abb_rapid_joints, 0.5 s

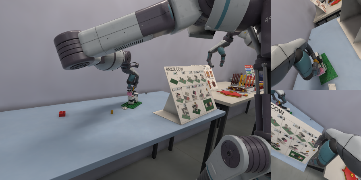R joints 82 55 -55 122 -107 86 -157, 594 -178 337, -17 -14 -98, 78 59 -22, 45, tips 21 26 153, 30 90 155, 5 91 154. L joints 12 67 -7 116 67 -50 -5, 565 404 121, 2 -2 -100, -87 50 -3, 3, tips 25 -40 133, 27 -71 135, 8 -56 78. Torso joints 511. Base. Camera -554 477 394, 97 -8 -24, -6 -99 9
T_ROB_R: MoveAbsJ [81.6,54.8,-54.9,122.2,-106.9,86.2,-157.0], vmax, fine, tool0;
T_ROB_R: g_MoveTo 44.5;
T_ROB_R: Set_thumb [21.0,25.6,153.3];
T_ROB_R: Set_index [30.1,90.3,154.5];
T_ROB_R: Set_middle [5.5,90.6,154.3];
T_ROB_L: MoveAbsJ [12.3,67.2,-6.9,115.8,67.1,-49.7,-4.9], vmax, fine, tool0;
T_ROB_L: g_MoveTo 3.0;
T_ROB_L: Set_thumb [24.6,-39.9,132.8];
T_ROB_L: Set_index [27.2,-70.6,134.8];
T_ROB_L: Set_middle [8.4,-56.0,78.1];
Set_torso [511.2];
Set_base [0.0,0.0,0.0];

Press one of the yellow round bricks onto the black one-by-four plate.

T_ROB_R: MoveAbsJ [81.7,54.7,-54.9,122.2,-106.9,86.2,-157.0], vmax, fine, tool0;
T_ROB_R: g_MoveTo 44.6;
T_ROB_R: Set_thumb [21.3,26.0,153.3];
T_ROB_R: Set_index [30.0,90.1,155.0];
T_ROB_R: Set_middle [5.5,90.5,154.2];
T_ROB_L: MoveAbsJ [13.3,66.4,-7.9,114.8,67.3,-49.9,-5.7], vmax, fine, tool0;
T_ROB_L: g_MoveTo 0.0;
T_ROB_L: Set_thumb [25.7,-46.0,130.6];
T_ROB_L: Set_index [28.2,-64.6,131.9];
T_ROB_L: Set_middle [8.4,-56.1,78.0];
